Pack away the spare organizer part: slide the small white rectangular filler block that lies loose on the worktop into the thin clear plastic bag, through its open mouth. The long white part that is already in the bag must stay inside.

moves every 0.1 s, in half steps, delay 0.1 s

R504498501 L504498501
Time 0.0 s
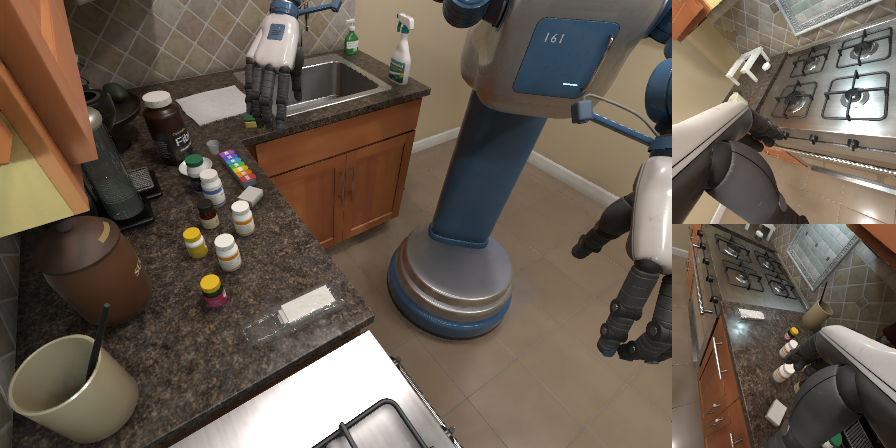C545 R472594452500600499476499403136t521485675i530648677m506649678r482650673l460647646e508492581 L593598320500600500525500597136t521516675i530351677m506351678r482350673l460353646e703580372

Ri499500500m500497500
Ri497500500m500473498r500485502l500497502
Ri494500500m501438479r501441491l502469509
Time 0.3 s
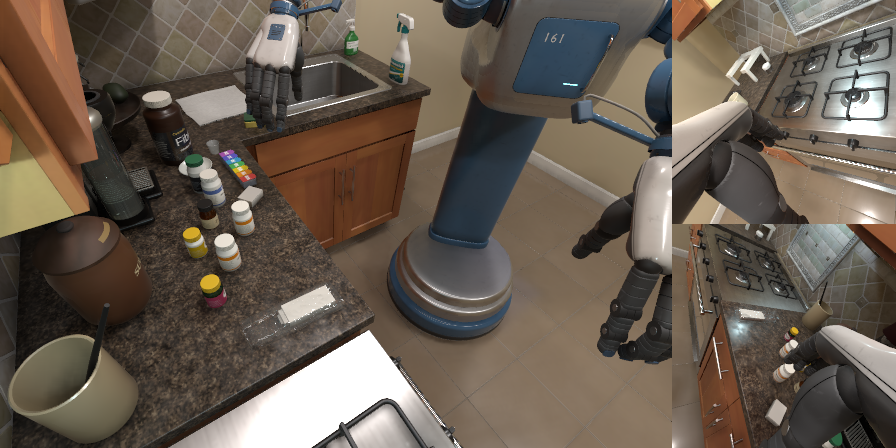C545 R472594452500600500476500403136t521485675i529648677m506647678r482649673l460647646e508492580 L593598320500600500525499597136t521516675i530351677m506351678r482350673l460353646e703580372

R503496503i493500499m502424446r502417458l509424494
Rm503446440r503431425l510415454 L503496503
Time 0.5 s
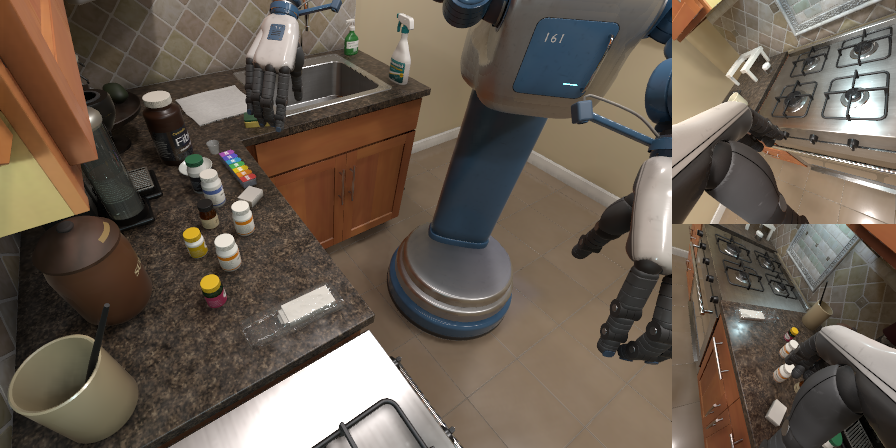C545 R472594452500600500476500403118t521485675i525648677m506599665r483606670l462625654e508492581 L593598320500600500525499597136t521516675i530351677m506351678r482350673l460353646e703580372

Rm502478458r502470436l506447436
Rl501486452
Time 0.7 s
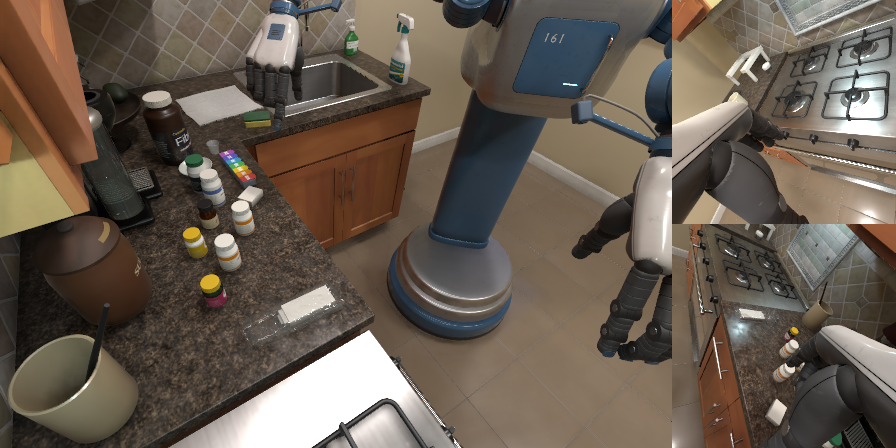C545 R472594452500600500475500403098t521484675i522644678m508564620r485557613l469557621e508492581 L593598320500600500525499597136t521516675i530351677m506351678r482350673l460353646e703580372

R502498501m500499491r501500492l500500482
Rm500500494r501500497l501500496
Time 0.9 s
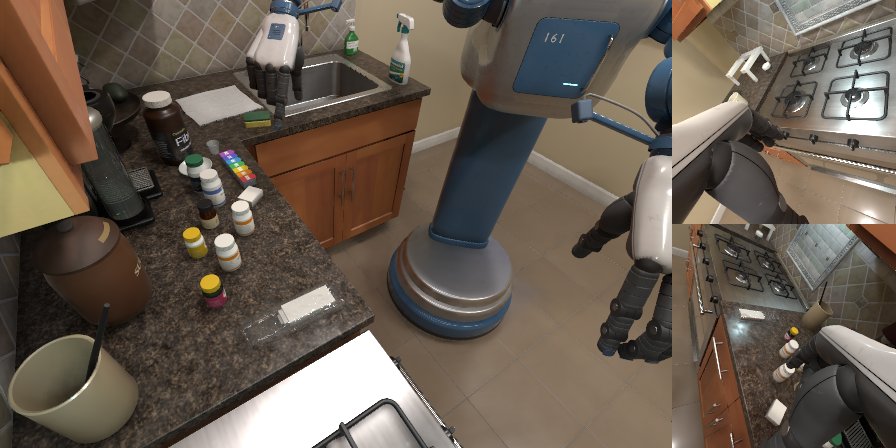C545 R472594452500600499475499403097t521484675i522643678m509562611r485557596l469554591e508492581 L593597321500600500525499597136t521516675i530351677m506351678r482350673l460353646e703580373

Rl501500497 Lt510495502i500495498m500499500
Lt552463501i502479490m500487498r499495499l500499500
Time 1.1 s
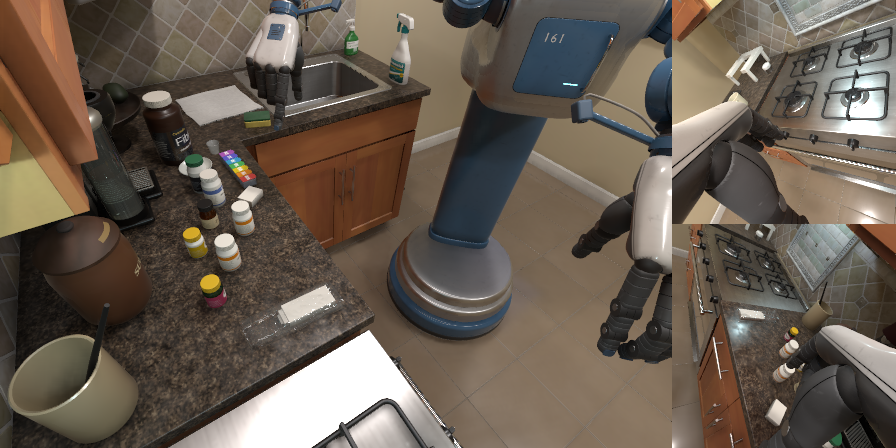C545 R472594452500600500476500403097t521484675i522643678m509562606r486557595l470554589e508492581 L593597320500600500525499597136t522515675i530351677m506351678r482350673l460353646e703580372

Rl501501498 Lt581420481i505460476m500467493r498483494l496494496
Rl501501498 Lt569385452i507453466m500452483r495459479l491486490
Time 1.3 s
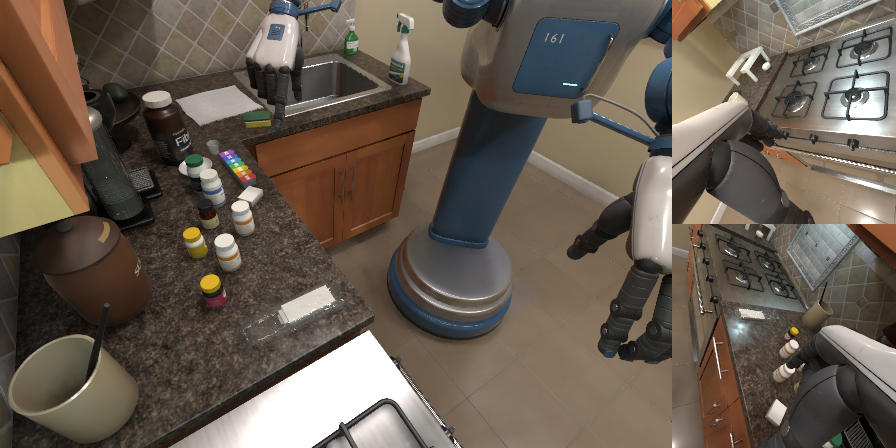C545 R472594452500600499476500403097t521484675i522643678m509562606r486557594l470554587e508492581 L593597321500600500525499597124t576479675i532333669m506335676r481343671l460352646e703580372

Lt512380434i506467473m501450472r494455471l486477481
Lt473415449m501473481r496473481l487477478
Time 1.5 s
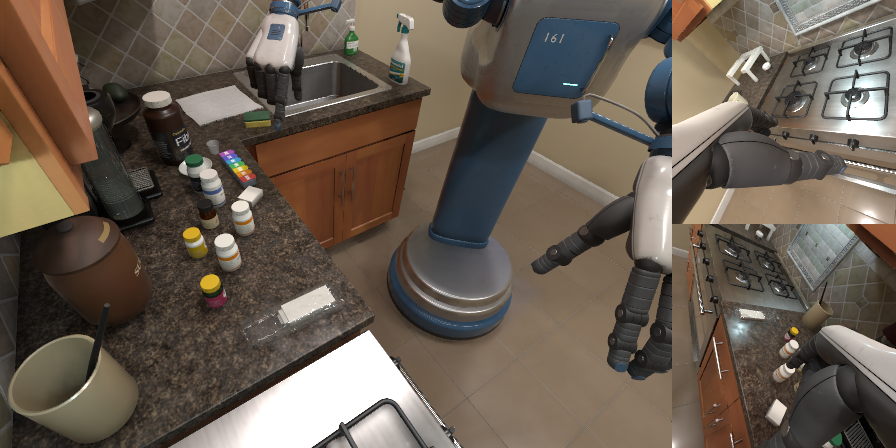C545 R472594452500600499476500403097t521484675i522643678m509562606r486557594l470555586e508492581 L593597321500600500525500597071t612395631i536307650m506298660r477310653l452341638e703580372

Rl500501499 Lt474462477i501492492m500486487r498487488l493490489
Lt487491496i501495495m500498498r499494494l497497496
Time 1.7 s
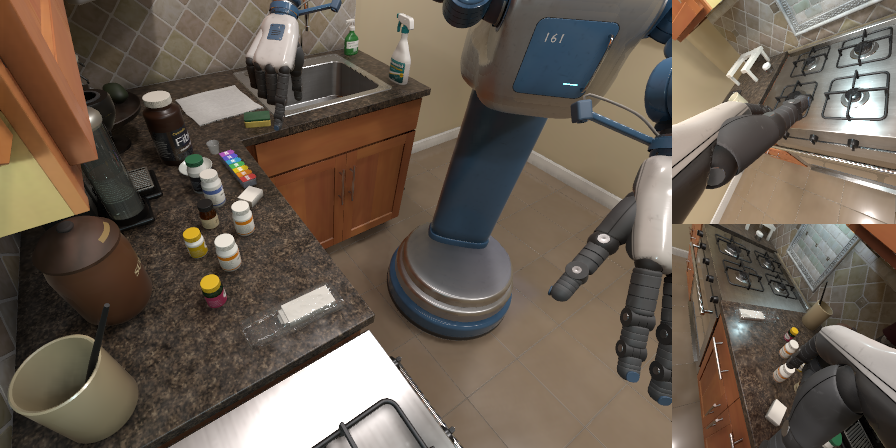C545 R472594452500600499476500403097t521484675i522643678m509562606r486557594l470555585e508492581 L593597320500600500525500597041t589359609i537304647m506289651r476301645l446331628e703580372

Lt494505510i502507506m500540525r500513511l499502501
Lt489516519i504520517m501620521r504577531l503535518
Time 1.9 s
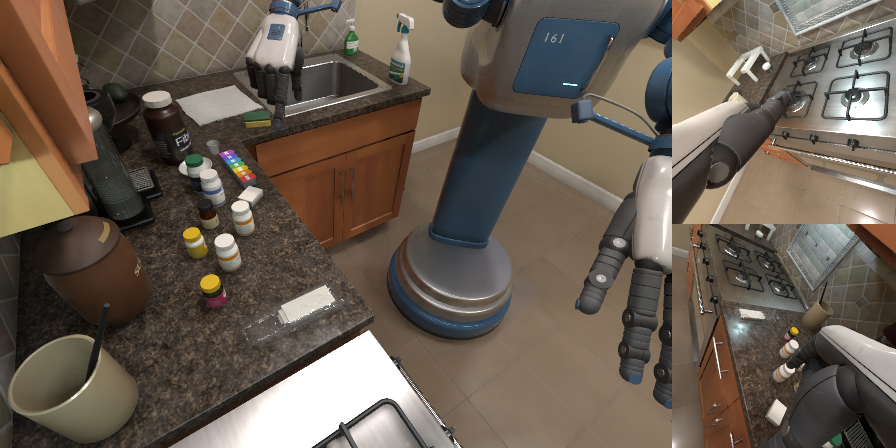C545 R472594452500600499476500403097t521484675i522643678m509562606r486557594l470556585e508492581 L593597320500600500525499597041t584357609i538301644m506287650r475297641l445333630e703580372

Lt478525522i504530522m501649461r509637496l516593507
Lt470523515i502530518m501603419r509623433l522609459
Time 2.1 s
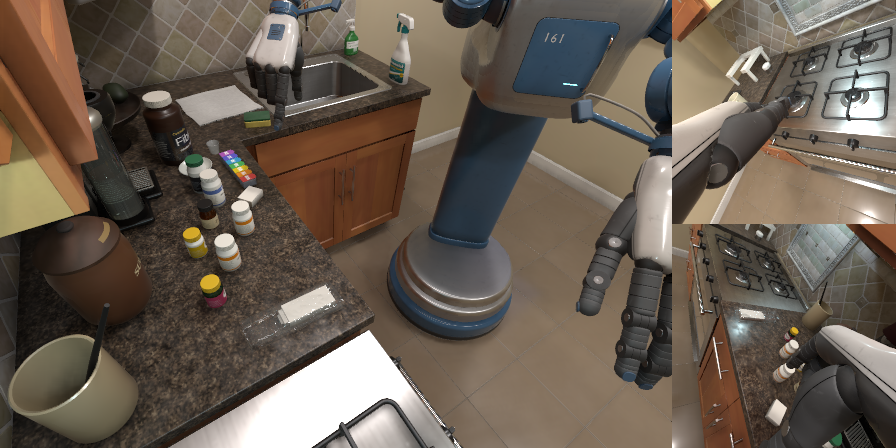C545 R472594452500600499476500403097t521484675i522643678m509562606r486557594l470556585e508492581 L593598321500600501525499597000t575367624i540316657m507377678r478351670l448356645e703580372

Lt475514506i500521511r505565418l515568429
L502498501t487509502i499512505l509519449
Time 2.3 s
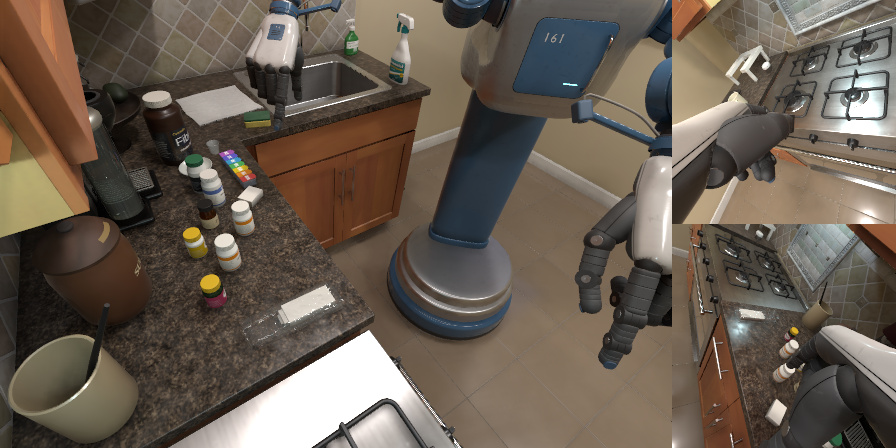C545 R472594452500600500476500403097t521484675i522643678m509562606r486557594l470556585e508492581 L593597321500600501525499597000t554382633i542336669m507444609r485446615l463445616e703580372

Lt497504499m500500490r501500487l503498479
Ri500501500 Lt500504501m500499493r500498493l501499493
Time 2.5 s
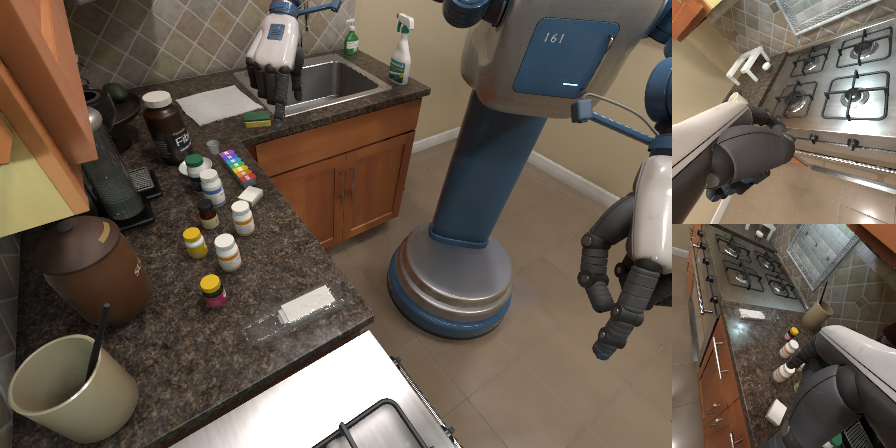C545 R472594452500600499476500403097t521484675i522643678m509562606r486557594l470556585e508492581 L593597320500600500525499597000t546386633i541343672m508444598r486448590l468448583e703580372

R493504495499492502500t500503501i500498500
R479514488498478506500t500507501i500494500 Lm500499498r500500497
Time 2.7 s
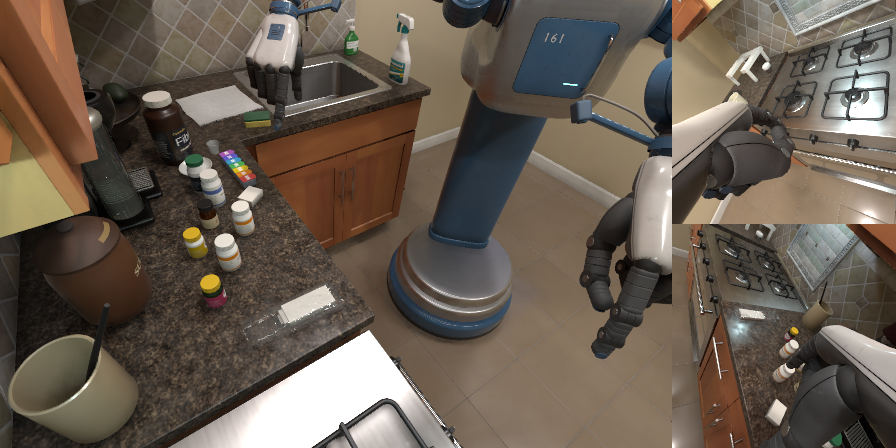C545 R472594452500600499476499403097t521484675i522644678m509562606r486557594l470556585e507494581 L593598320500600500525499597000t547388634i541344672m508444592r486447586l469447578e703580372

R466524483495468509500t500510501i500491500 Lr500500498
R462528481495464509500t500510501i500491500
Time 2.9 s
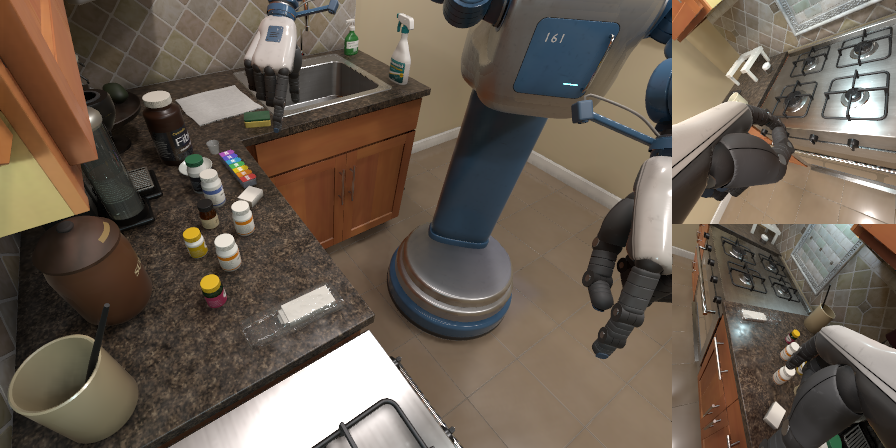C545 R469596450498600498485498401089t522490677i522638678m509562606r486557594l470556585e503502581 L593598320500600500525499597000t547389634i541344672m508443591r486447584l469447577e703580373

R464530482495464509500t499510500i499491500
R467528481495464509500t500510500i500490500
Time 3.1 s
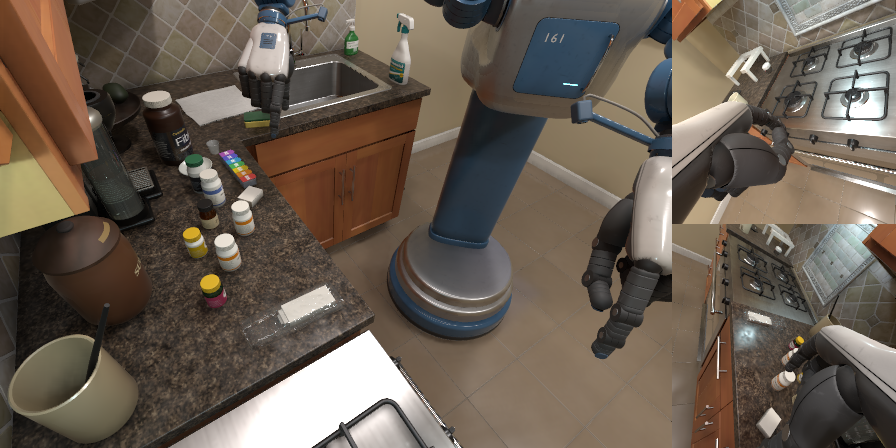C545 R464600448495600496499496400079t522496677i522632678m509562606r486557594l470556585e499511581 L593598321500600500525499597000t547389634i541344672m508443591r486447583l469447577e703580373

R467528481496464509500t500511500i500490500
R467530481496464509500t500510500i500490500
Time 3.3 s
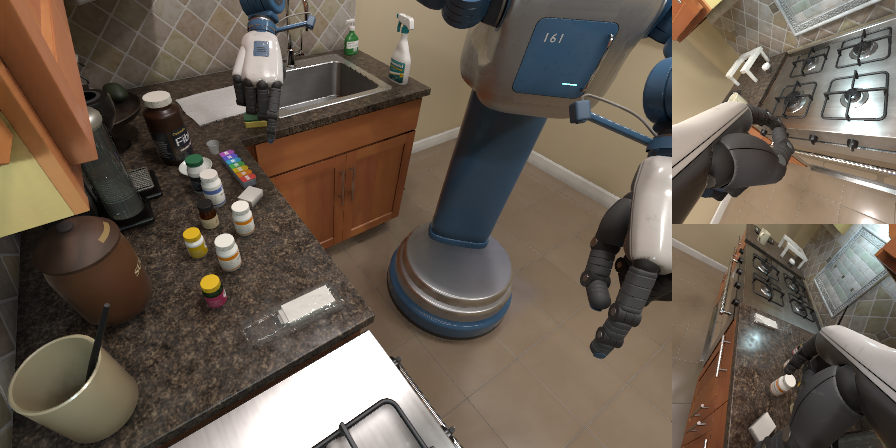C545 R460603446493599493512494401069t521503677i522625678m509562606r486557594l470556585e495518579 L593598320500600500525500597000t547389634i541344672m508443591r486447583l469447577e703580372

R467532481496466509500t500511500i500490500
R468532483495466509500t500510500i500489500
